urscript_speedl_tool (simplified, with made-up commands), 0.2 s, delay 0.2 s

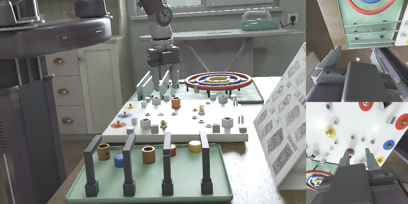R 24 261 1074, 2 100 1, -97 2 -26, 50. L 30 131 1505, 0 100 0, -41 0 -91, 94. Base. Camera 383, -2 28 96, 100 7 0

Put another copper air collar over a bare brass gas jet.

right: speedl(in_tool([0.140, 0.178, 0.034, 0.00, 0.01, -0.23]), a=5)
right: rq_move(130)
left: speedl(in_tool([0.000, 0.000, 0.000, 0.00, 0.00, 0.00]), a=5)
left: rq_move(0)
set_base([0.000, 0.000, 0.00])
